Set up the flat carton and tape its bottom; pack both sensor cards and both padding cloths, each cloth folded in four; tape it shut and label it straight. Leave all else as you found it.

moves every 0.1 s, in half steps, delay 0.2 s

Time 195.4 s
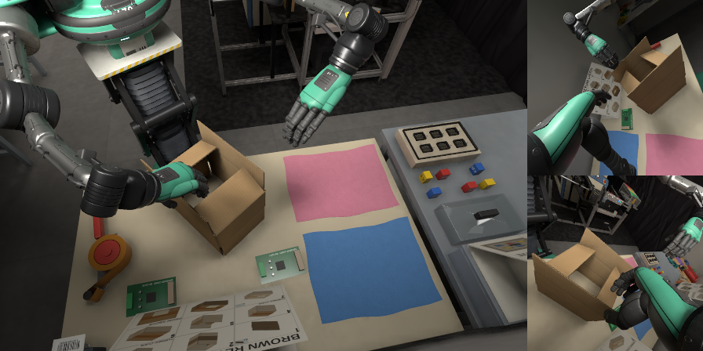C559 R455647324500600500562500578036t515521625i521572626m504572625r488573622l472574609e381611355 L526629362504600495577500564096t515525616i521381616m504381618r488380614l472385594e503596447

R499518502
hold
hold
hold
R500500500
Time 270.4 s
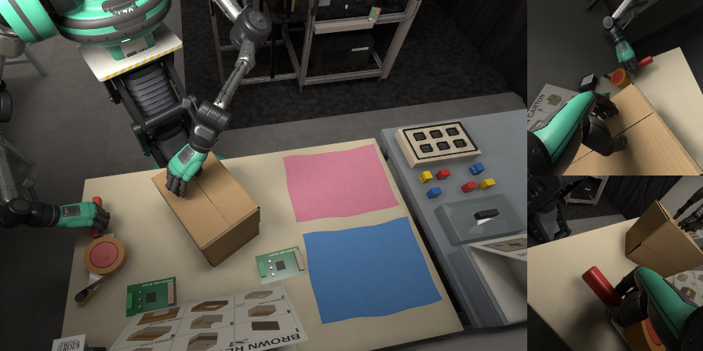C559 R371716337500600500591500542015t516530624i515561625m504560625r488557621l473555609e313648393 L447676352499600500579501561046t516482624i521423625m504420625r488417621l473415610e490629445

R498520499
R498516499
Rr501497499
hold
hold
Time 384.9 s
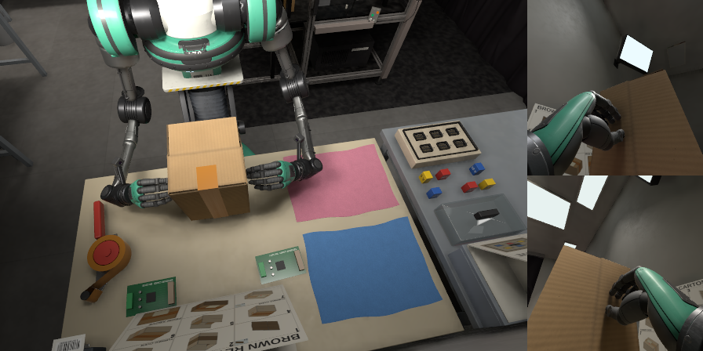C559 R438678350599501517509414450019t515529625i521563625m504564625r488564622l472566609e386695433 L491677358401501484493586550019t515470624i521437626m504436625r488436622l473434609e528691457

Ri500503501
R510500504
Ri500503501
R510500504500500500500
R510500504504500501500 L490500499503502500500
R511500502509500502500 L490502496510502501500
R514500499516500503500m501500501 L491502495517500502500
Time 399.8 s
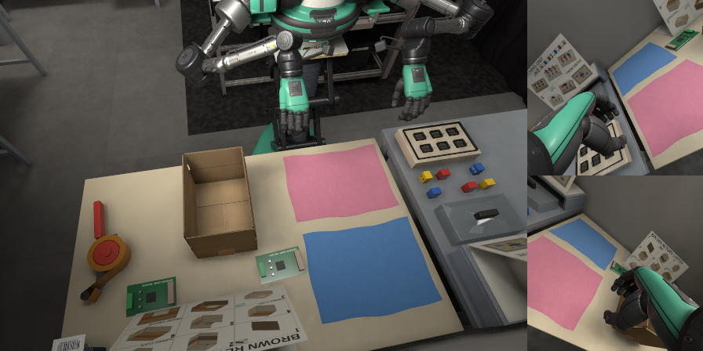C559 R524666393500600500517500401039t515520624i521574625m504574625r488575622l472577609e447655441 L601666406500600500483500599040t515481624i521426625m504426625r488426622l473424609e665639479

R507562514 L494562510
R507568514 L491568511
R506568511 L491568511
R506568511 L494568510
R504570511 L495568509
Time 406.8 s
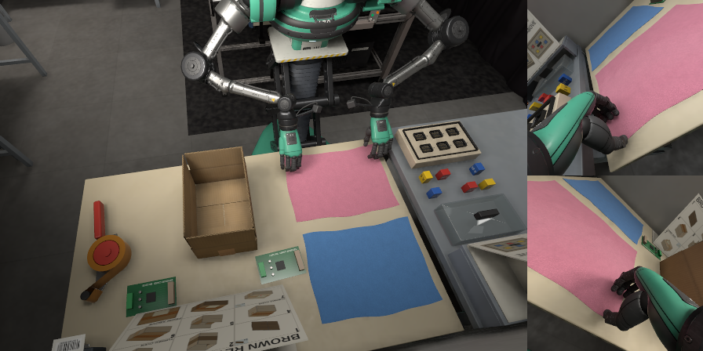C559 R527725400500600503517503402038t515520624i521573625m504574625r488575622l472577609e444671458 L598724412500600501483499599040t516481625i521426625m504427625r488426622l473424609e661659487

Ri500502501 Lt499499500m500499501
Li500501500
Rt500502500i500498500m500499500r500495500l500495500 Lt500496500i500502500m500501500r500503500l500504500
R499508502500500500500t500508499i500495499m500497499r500493500l500493500 L500508500501500498500t500487498i500507499m500503499r500506500l500506500
Rt501517497i500490498m500495499 Lt501476493i500514497m500507498l500506500
Rt502526492i500485496m500492498r500496500l501496500 L500508503t502470490i499518496m500509498r500505500l500504500
Rt503529489i500483496m500491498r500496500l501497500 Lt503475490i499516496m500509498r500504500l500504500
Rt502517494i500489498m500493499r500495500l500495500 Lt501490497i500508498r500505500l500505500
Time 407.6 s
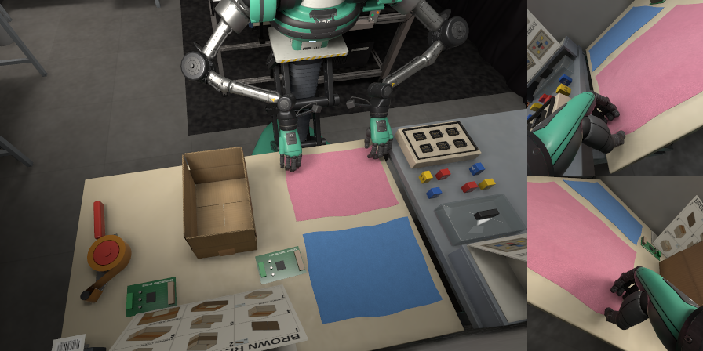C559 R527725400500600501517501401027t515527623i521568625m504571625r488569622l472570609e444671458 L598725411500600500483500599023t516468622i521432624m504430624r488431622l473429609e661659487

R499504502t500502500i500496500r500495500l500495500 L502506501t500499501i500504500m500503501r500505500l500506500
Rt499497502i500498500m500498501r500495500l500495500 Lt499504502i500503500r500505500l500505500
R500508500t499495503i500499500r500496500l500496500 Lt499506503i500501501m500500502r500504500l500504500
Rt499493503i500500501m500499501r500496500l500497500 Lt499507503r500504500l500503500
R499506502t499493503i500502501l500497500 L500508503t499507503i500499501m500499501
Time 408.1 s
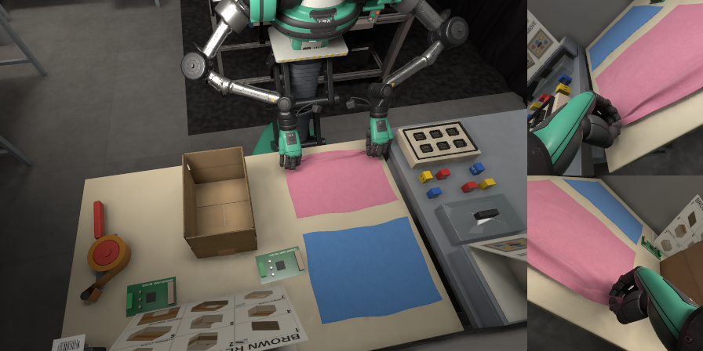C559 R527726400500600502517502401001t517544619i521558623m504563624r488562622l472564609e444671458 L598725412500600500483500599001t517455619i521440623m504439623r488438622l473437609e661659487

Rt499495502r500498500 Lr500502500l500502500
R499508502t499496501i500503501m500501501r500500499l500499500 Lt500504501i500498501m500498501l499501500
Rt500494501i500505501m500503501r500504500l500504500 Lt500505501i500496501m500496501r500496500l499497500
Rt499491502i500508502m500505502r500508500l500508500 Lt500508501i500493501m500494501r500492500l500492500
R499506502t500491502i500509502r500509500l500508500 Lt500508501i500492501r500491500l500491500
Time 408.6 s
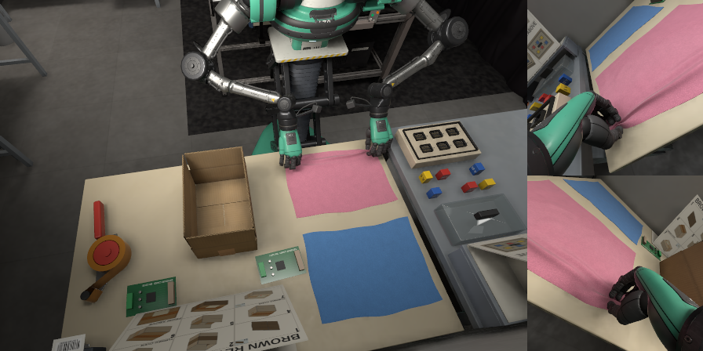C559 R527726400500600502517502401007t516537622i521558624m504561624r488558622l472560609e444671458 L598725412500600500483500599009t515464623i521441624m504439624r488442622l473440609e661659487

Rt500491502i500509502m500505502l500506500 L502508501t500508502i501492502m500494502
Rt500492501i500508501m500505501 Lt500508502i501493502
R498508499m500505501 Li501493502m500496502
Rt500495501i501506501 L503508500t500506501m500496502
R498506499t500504499i501500500m500500501r500495500l500495500 Lt500501500i500499501m500500501r500502500l500502500
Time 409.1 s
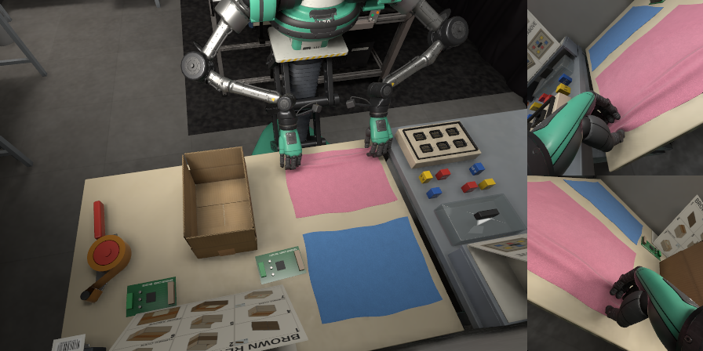C559 R527725400500600502517502402022t515528624i521565625m504565625r488568621l472569609e444671458 L598724412500600500483500599022t515471624i521435625m504434625r488433622l472431609e661659487

Rt501514497i500495499m500497499r500494500l500494500 Lt500498499i500499500m500499500r500503500
Rt502523493i500489497m500494498 L502508501t500491498i499502499m500501499r500506500l500506500
Rt502524492i499488497m500493498 Lt501486497i499505499m500502499
Rt501513495i500493498m500496499r500499500 Lt501482495i499508498m500504499
R499504502t500502500i500498500m500499501r500498500l500498500 Lt502483494i500508498m500504499
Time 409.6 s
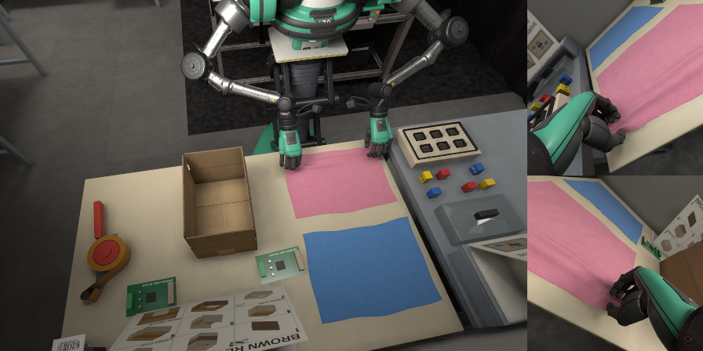C559 R527726400500600502517502401009t516538622i521561624m504564624r488562621l472564609e444671458 L598724412500600500483500599022t515471624i521434625m504435625r488436622l472433609e661659487

Rt500499501i500499500r500497500 Lt501492498r500501500l500501500
R499506502t499496502i500501501m500500501l500498500 L500506500t500501501i500501501m500500501
Rt499495502r500498500l501498500 Lt499504502i500500501r500502500l500502500
Rt499494502i500502501 L500508500t499505502i500499501l500502500
R500508500t500495502m500501501l500499500 Lt499504502i500498501
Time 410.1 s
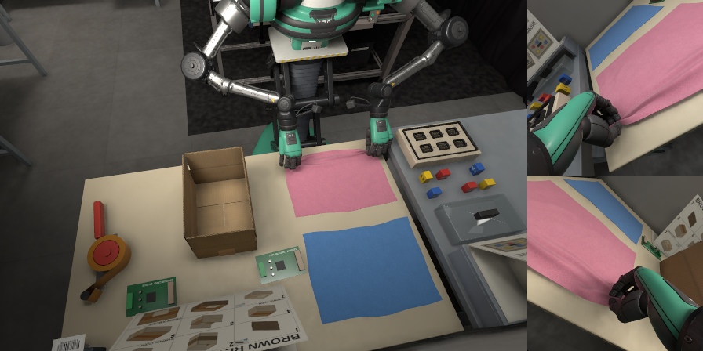C559 R527726400500600502517502402001t516543621i521559623m504561624r488559621l472562609e444671458 L598725412500600500483500599002t516457621i521441623m504439623r488439622l472437609e661659487

Rt500494501i500503501r500502500l500502500 Lt499506502i500497501m500498501r500498500l500498500
Rt500493502i500503502m500501502r500504500l500504500 L500508503t499507502i500497502m500499502r500497500l500497500
R499506502t499492502i500504502 Lt500508502i501496502
Rt500495501m500502501r500499500l500499500 Lt500503501i501496501m500498501r500502500l500502500
Rt501510497i500497499m500498499r500495500l500495500 L502508501t501492498i500501500m500501500r500504500l500504500
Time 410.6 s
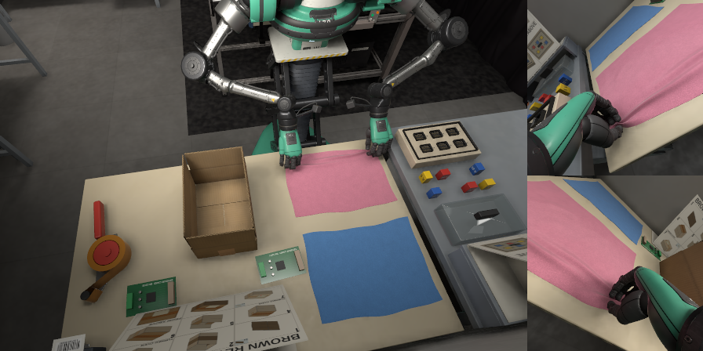C559 R527726400500600502517502401008t515537623i521558624m504561624r488560621l473562609e444671458 L598725412500600500483500599008t515463623i520441624m504439624r488439622l472437609e661659487

Rt502521493i500492497m500495498 Lt502483495i500505498m500503499r500504500l500504500
Rt503525490i500489496m500494498 Lt502480493i499508498m500504499
Rt503526486i499487494m500493497 Lt503477489i499512496m500506498
Rt503526486i499486494 Lm500505498r500501500l500501500
Rt504527485i499485494m500493498 Lt504472484i499516493m500507497r500502500l500502500
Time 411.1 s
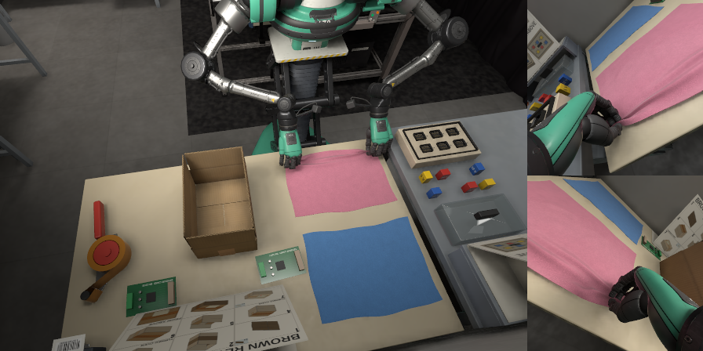C559 R527726400500600502517502401000t516543621i521556624m504558624r488557621l472559609e444671458 L598725411500600500483500599001t516457622i521442624m504442624r488442622l472440609e661659487

Rt504528484i500483493m501493497r500499500l500499500 Li500517493
Rm501492497r500498500l500498500 L502508501t504471483i500518493m500507497
Rt504528484i499482493 Lt505470483r500501500l500501500
Rm500492497
Rt504529484r500499500l500499500 Li498519492r500501500l500501500
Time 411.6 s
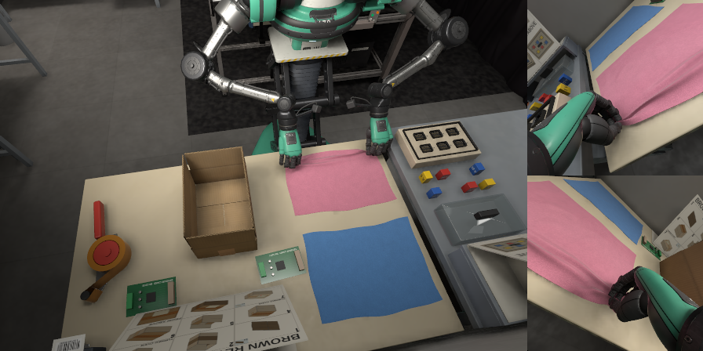C559 R527726400500600502517502401000t517544621i522557624m504557624r488555621l472557609e444671458 L598725412500600500483500599000t517456622i522442624m504445623r488444622l473443609e661659487

Ri500481492m500492497r500499500l500499500 Lt503470482m501506498r500502500l500501500
Ll500501500
Rt505529483i500480492m501491496r500499500l500499500 L499508502t503470482l500501500
Lm500507497
Ll500501500
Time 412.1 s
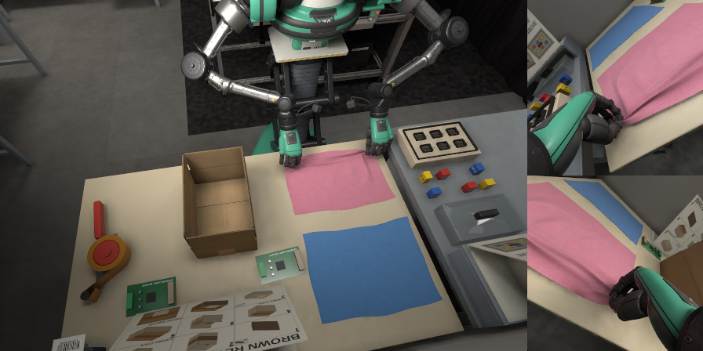C559 R527726400500600502517502402000t515545621i520558624m503556624r488554621l472556609e444671458 L598725412500600500483500599000t518454622i526443624m504446623r488447622l473444609e661659487

Rt506530483r500499500l500499500
hold
R498504499m501491496 L500504500
R498496499i503479491 L500496500
R498486496 L500486497t503470482
R500472494497502500500m500490496r500499500l500499500 L502474494r500501500
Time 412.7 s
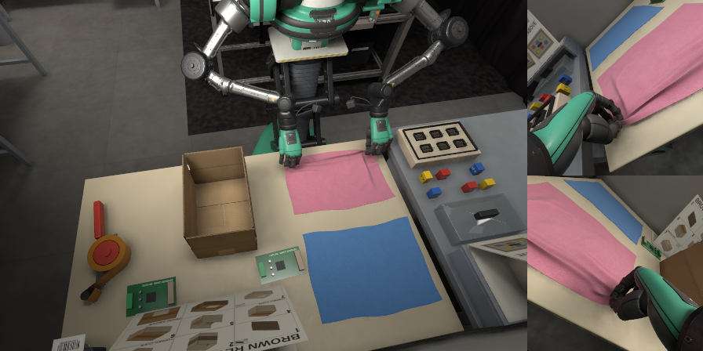C559 R527725400500600502517502402000t515545622i517558625m504556624r488552621l472554609e444671458 L598725412500600500483500599000t518454621i526443624m503446623r488447622l473445609e661659487

R501466493t502528483 L502466494i493519492
R502466491i492480491 L501466493499500502500m501507497
R502468489m501493497r500499500l500499500 L501468487i496521491
R503468484i494478491 L504470483
R504470480i500477490 L504470480t505471483i503524490l500501500
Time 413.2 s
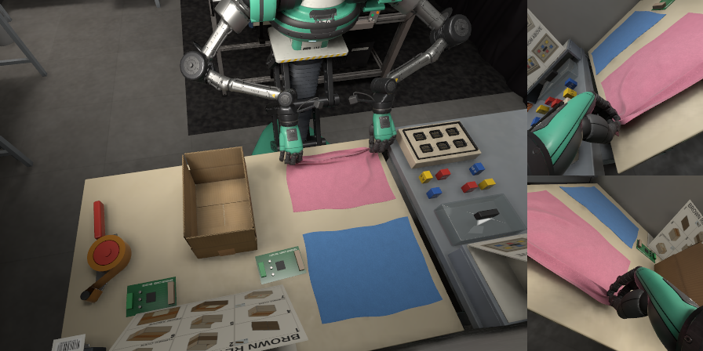C559 R527719398500600501516501401000t516549621i522558625m503552623r488551621l472553609e444670457 L598718410500600500483500599000t515452621i517439625m503447623r488448622l473445609e661657487

R503470476 L506470478
R503472476t503528483i497476489r500499500 L505472476i502525490
R503476476l500499500 L507476474
R504482474 L505480473
R505486473 L505484473503500500500r500501500
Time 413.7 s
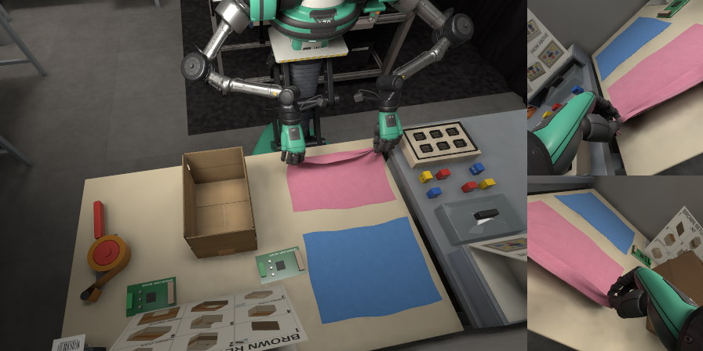C559 R528711393500600501516501401000t519549621i524558626m504552624r488550621l472553609e446669453 L599710405500600500483500599000t519451621i520439626m504449623r488448622l473446609e662655484

R505488470503500500500 L506488471504500501500
R506488468504500501500 L506490468504500501500t503472482
R505490467504500501500 L508492467504500501500e491492477
R503492466 L509492465
R505492464503500500500 L507492464503500500500
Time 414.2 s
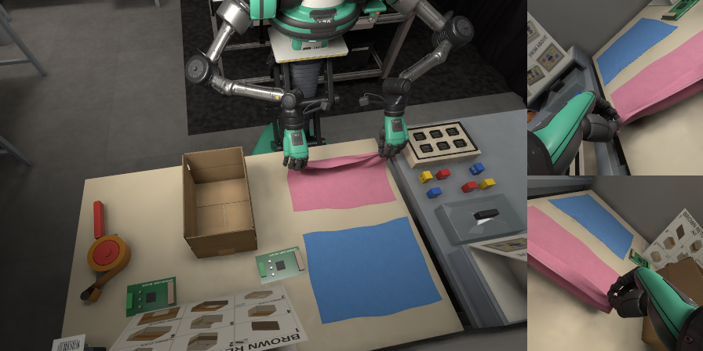C559 R529708385499600503517503401000t519549621i524558626m504552624r488550621l472552609e450668449 L601707397499600503483497599000t518451621i519439626m504449623r488449622l473446609e660655480

R505494464504500501500 L508494467504498501500
R506494466504500501500 L506494466504498501500
R506498466504500501500 L508498467504500501500
R506502468504500501500e520492480 L508502467504500501500
R505504467504500501500 L508506467504500501500
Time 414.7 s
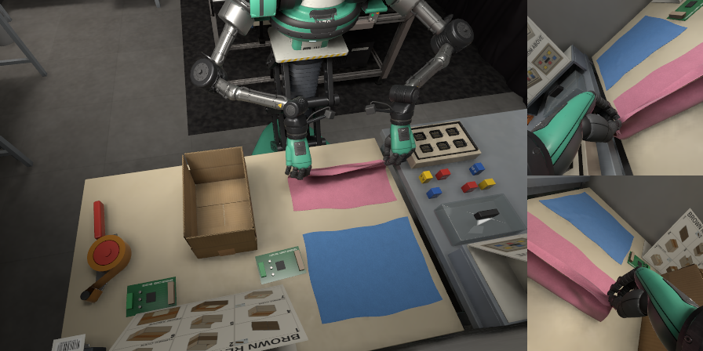C559 R531706376498600507517507402000t519549621i524558626m504552624r488550621l472552609e455668444 L602705388498600507483493598000t518451621i519439626m504449623r488449622l473446609e657654474

R505508467504500501500 L505508467504500501500
R505512467504500501500 L506512468506500500500
R506514468504500501500 L506514468
R506516468504502501500 L506516468504500501500
R505516470504502501500 L505516470504500501500
